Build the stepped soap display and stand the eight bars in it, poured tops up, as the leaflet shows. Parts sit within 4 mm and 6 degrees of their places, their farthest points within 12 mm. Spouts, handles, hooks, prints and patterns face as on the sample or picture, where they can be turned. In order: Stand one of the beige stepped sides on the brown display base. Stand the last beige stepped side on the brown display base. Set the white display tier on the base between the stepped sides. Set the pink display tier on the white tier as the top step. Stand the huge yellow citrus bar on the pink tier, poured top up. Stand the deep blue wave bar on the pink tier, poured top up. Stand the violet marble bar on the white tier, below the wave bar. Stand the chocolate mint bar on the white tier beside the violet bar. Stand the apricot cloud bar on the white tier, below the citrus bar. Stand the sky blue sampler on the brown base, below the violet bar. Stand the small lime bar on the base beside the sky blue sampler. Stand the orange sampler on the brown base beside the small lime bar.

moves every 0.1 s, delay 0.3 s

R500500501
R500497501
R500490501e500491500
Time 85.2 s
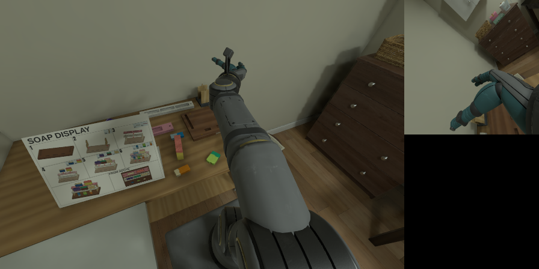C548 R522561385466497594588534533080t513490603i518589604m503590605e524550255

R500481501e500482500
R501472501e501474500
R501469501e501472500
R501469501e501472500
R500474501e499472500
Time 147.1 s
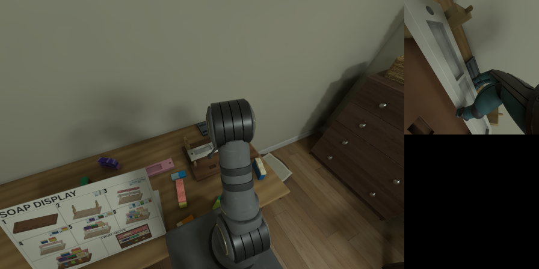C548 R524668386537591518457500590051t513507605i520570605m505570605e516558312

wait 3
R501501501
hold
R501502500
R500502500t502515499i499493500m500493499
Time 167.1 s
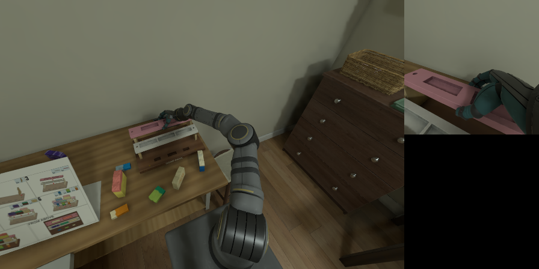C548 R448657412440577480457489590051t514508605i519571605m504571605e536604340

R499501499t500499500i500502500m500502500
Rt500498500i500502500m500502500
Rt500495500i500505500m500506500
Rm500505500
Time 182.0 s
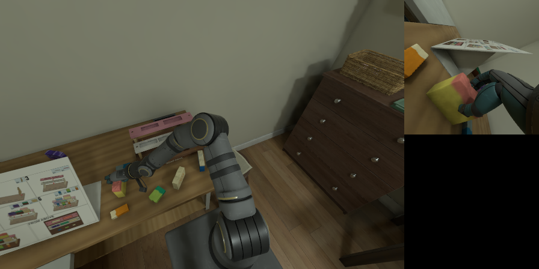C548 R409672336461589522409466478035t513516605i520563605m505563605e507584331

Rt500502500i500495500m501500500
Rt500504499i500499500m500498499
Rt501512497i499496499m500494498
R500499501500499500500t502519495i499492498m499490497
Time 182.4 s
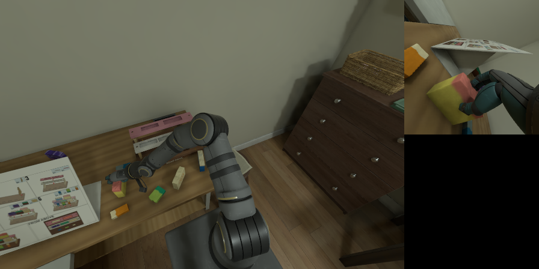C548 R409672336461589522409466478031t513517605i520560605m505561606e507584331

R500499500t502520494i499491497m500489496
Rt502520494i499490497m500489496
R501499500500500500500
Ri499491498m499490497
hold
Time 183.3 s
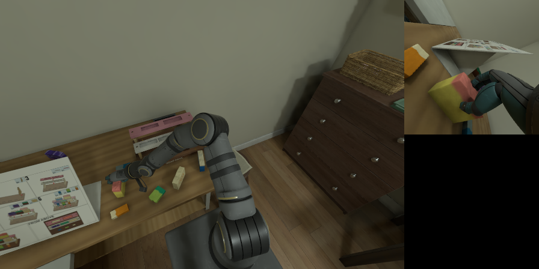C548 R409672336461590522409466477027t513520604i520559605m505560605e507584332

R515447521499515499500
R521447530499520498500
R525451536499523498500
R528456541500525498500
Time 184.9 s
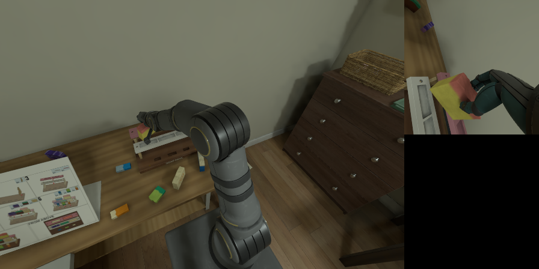C548 R444630389494590543426467558026t513520604i520559605m505559605e509555303

R532499550502524503500
R527506542502521503500
R521513533502518502500
R513518521502513501500
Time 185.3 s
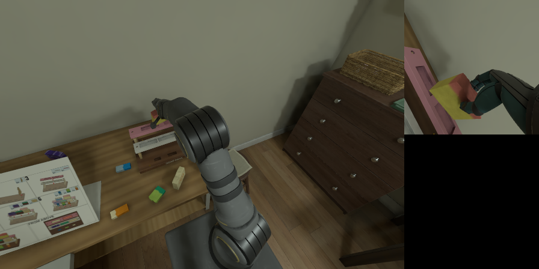C548 R455628406501590544443465574026t512520604i520559605m505559605e502558304

R507520511501509501500
R503514504
R502508501
hold
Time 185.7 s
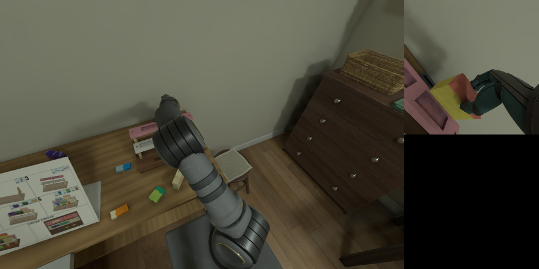C548 R461633417508589545461462584026t512520604i520558605m505559605e489568306

hold
hold
R501500500497500498500
R501501501494500497500
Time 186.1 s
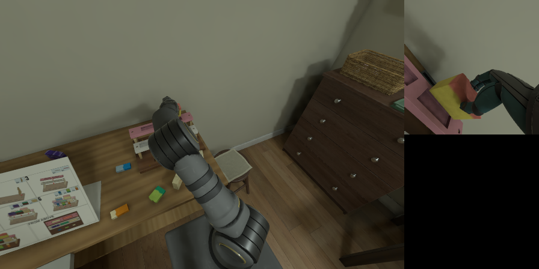C548 R462636417509589544462462584026t512520604i520558605m505559605e488569307

R501501501491499497500
R501501501491499497500
R501500501490500497500
R501501501491500496500
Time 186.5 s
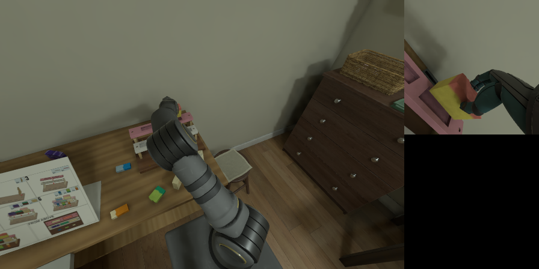C548 R462636417511591541461466586026t512520604i520558605m505559605e487570307

R500503500493500497500
R501504500
R501505500
R501504500
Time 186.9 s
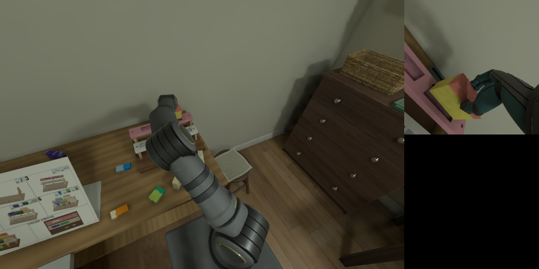C548 R462637417514594531460477589026t512520604i520558605m505559605e486573308

R501504500
R501504500
R502503499
R503501499
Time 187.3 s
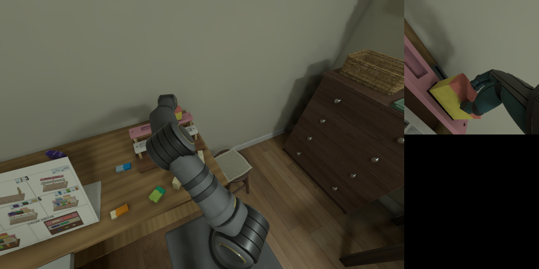C548 R462639417515595529459479589026t512520604i520558605m505559605e485574309

R502501501498500498500
R499502503496500496500
R496503504495500494500
R495504503495500494500
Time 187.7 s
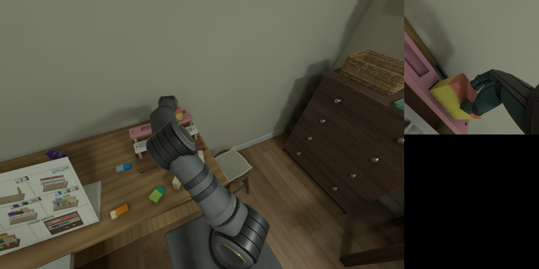C548 R463640417515595529459479589026t512520604i520558605m505559605e486574309

R496502502
hold
hold
R501499500
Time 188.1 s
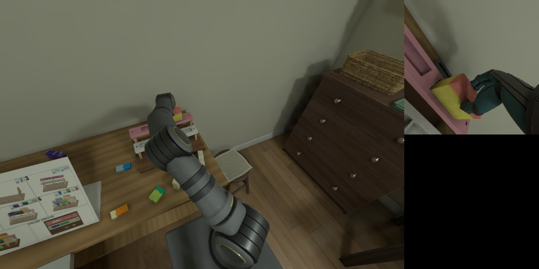C548 R461642418521595523458487590026t512520604i520558605m505559605e483579311

Rt502520494i499491498m500492498
hold
hold
R501499500
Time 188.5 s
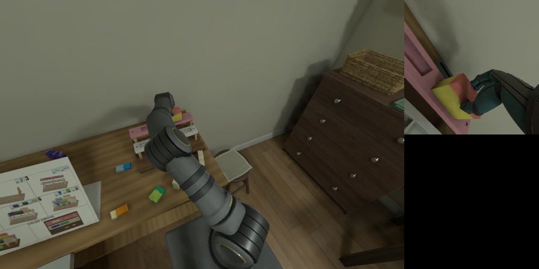C548 R461642418522595523458488590026t512520604i520558605m505559605e483579311

R501500500
hold
R501501500t501515496i499493498m500493498
Rt500505499i500497499m500498499
Rt500499500i500501500m500501500
Rt500499500
Rt500499500i500502500m500502500
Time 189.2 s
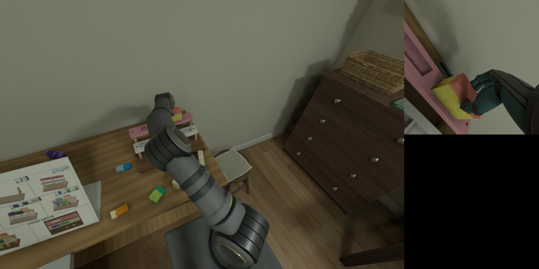C548 R461642418522595523458487590026t512520604i520559605m505560605e483579311

Rt500498500i500503500m500503500
Rt500494500i500505500m500505500
Rt500495500m500503500
Ri500502500
Rt501499500
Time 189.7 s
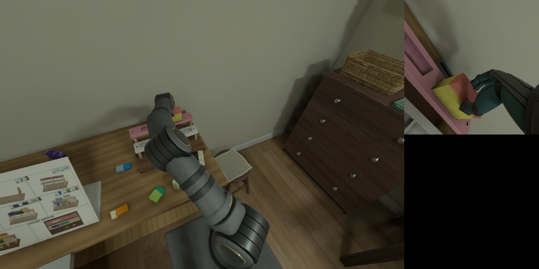C548 R461642418522595523458488590031t512518604i520561605m505562605e483579311

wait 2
R499488499
R499477497t500498500i500502500m500502500
R501470492500496499500e504484489
R506472487501491498500
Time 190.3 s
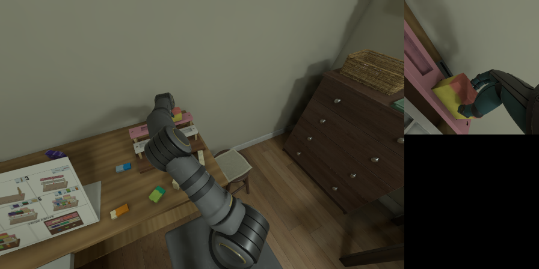C548 R461642418522595523458488590039t513513604i520565605m505565605e483579311

R515483478501485497500
R522493470502481496500
R527503464503478495500
R529510461503476494500
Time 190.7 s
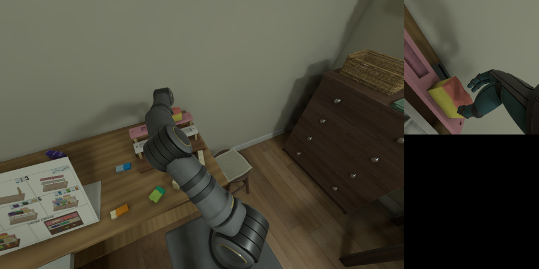C548 R461634416522595524455488588042t513512604i520567605m505567605e484575309

R529514461503476493500
R528515461502476492500
R526516463501477491500
R525517465500477490500
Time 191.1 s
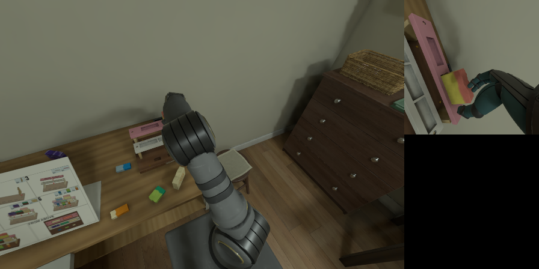C548 R470635404519592533432488572043t513511604i520567605m505567605e505557304

R525518467499477490500
R525519468498477490500
R525520468497477491500
R524521467497477491500e530501496
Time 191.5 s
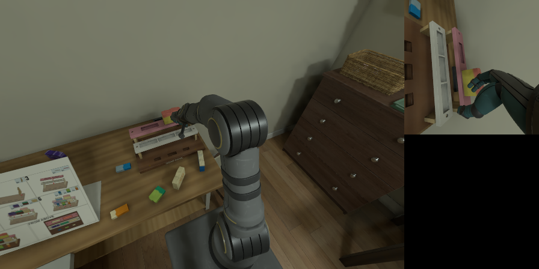C548 R479640392520589540414495551043t513511604i520567605m505567605e524553304

R525520467496477491500
R525520466495477492500
R526520467495477492500
R526522468495477492500
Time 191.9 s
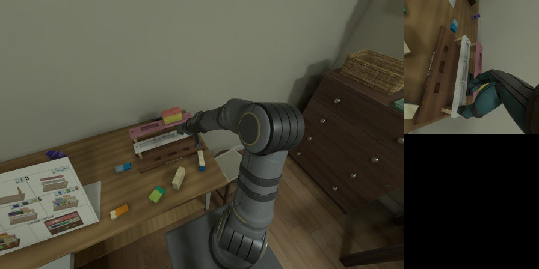C548 R487647381518588544404507527043t513511604i520567605m505567605e535553303

R523525473495479493500
R518528480496482494500
R512528490497488496500
R507525497
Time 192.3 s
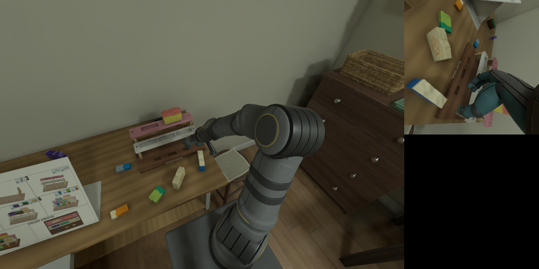C548 R496654370515589544401517500043t513511604i520567605m505567605e541553302

R503517501
hold
R500502501500500500500
R500500501
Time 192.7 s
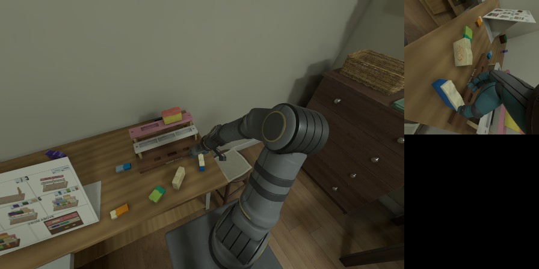C548 R500663366513589543403521486043t513511604i520567605m505567605e545557307

hold
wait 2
R500507502
R500515504t500503500i500498500m500497500
R500523505t500506500i500495500m500495500
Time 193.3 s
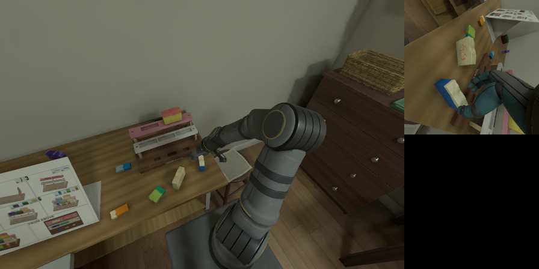C548 R500664366513589543403521486043t513511604i520567605m505567605e545558307

R501525506m500495500
R501523505t500502500i500499500m500499500
R501518504t500508499i500497500m500496499
R501511502t500501500i500499500m500499500
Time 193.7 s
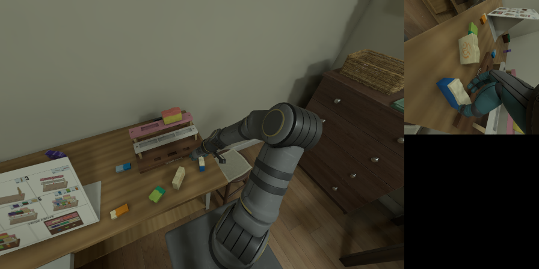C548 R500671368513589543403521486034t513516605i520563605m505563605e547562313

Rt500508499i500496500m500495499
Rt500498500i500500501m500501500
Rt500501500i500499500m500498500
Rt500503501i500495500m500496501
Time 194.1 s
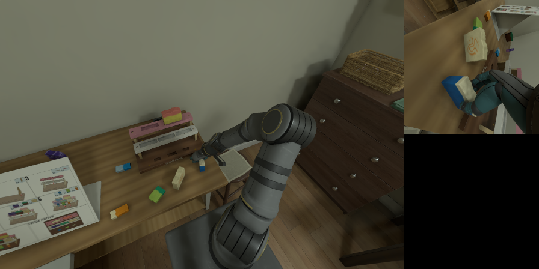C548 R500675369513589543403521486028t513520604i520561605m505560605e549566316

Rt500503501i500494500m500496501
Rt500504500i500499500m500495500
Rt500505498i500498499m500498499
Rt501513496i499495498m500496498
Rt502520493i499491497m500492496
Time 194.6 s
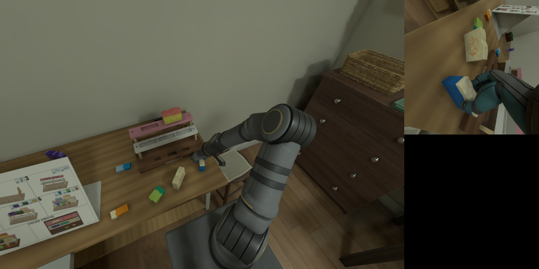C548 R500675369513589543403521486023t513521605i520558606m505557606e549566316

Rt502520493i499490497m499491496
hold
hold
R500489500500501500500t501518494
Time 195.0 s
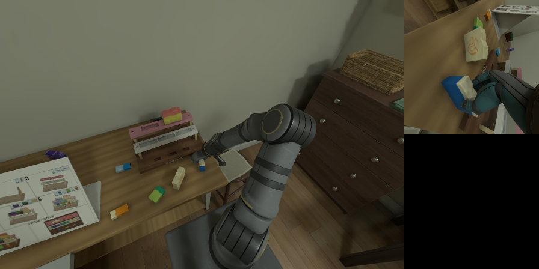C548 R500675369513589543403521486020t513524604i520557605m506556605e549566316

R500477500500502501500m500491497
R499467500500508501500
R499464500500514501500
R499465501501519501500
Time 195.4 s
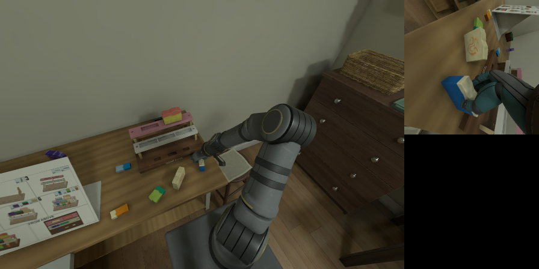C548 R500674369513589543403521486020t513524604i520557605m505556605e548564314

R499467501501521502500
R499469501501522502500
R499469500501522502500
R499470501501521502500
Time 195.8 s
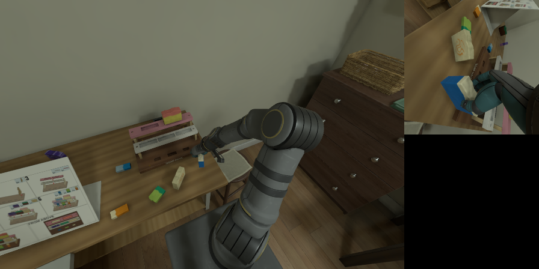C548 R500662369519589541402520502020t513524604i520557605m505556605e543555305

R499473501501521501500
R499477502501519501500
R499482501501516501500
R500485501501513501500
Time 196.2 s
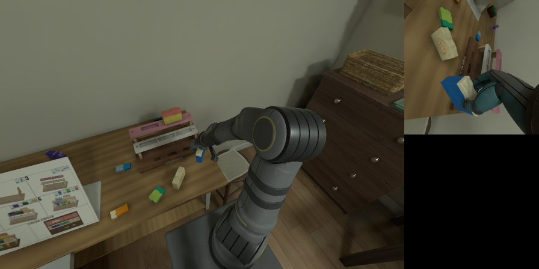C548 R500653369526589537405518524020t513524604i520557605m505556605e536551297

R500488501501509501500
R500492501
hold
R500498501500501500500
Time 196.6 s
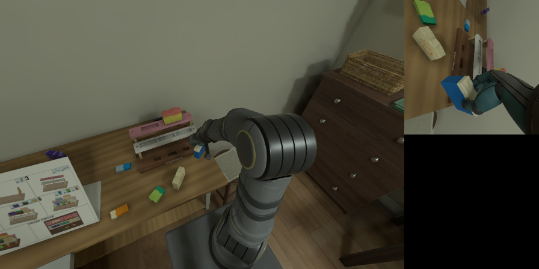C548 R500646369532589532412516544020t513524604i520557605m505556605e527548288

hold
hold
R501500500
hold
